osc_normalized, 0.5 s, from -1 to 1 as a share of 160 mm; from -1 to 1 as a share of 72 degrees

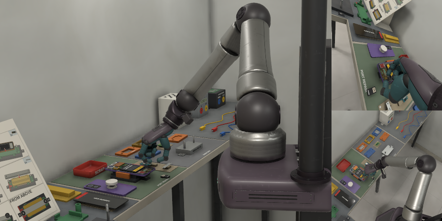R 399 -305 48, 6 2 -100, 91 41 6, 7, tips 18 31 106, 18 62 108, 7 44 74, -10 40 66, -21 39 60. Camera 44 1336 638, 18 -95 -24, -98 -17 -4

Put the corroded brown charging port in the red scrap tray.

[0.089, 0.018, -0.008, 0.007, -0.014, -0.429, 0.86, 0.000, 0.000, 0.000, 0.000, 0.000, 0.000, 0.000, 0.000, 0.000, 0.000, 0.000, 0.000, 0.000, 0.000, 0.000]
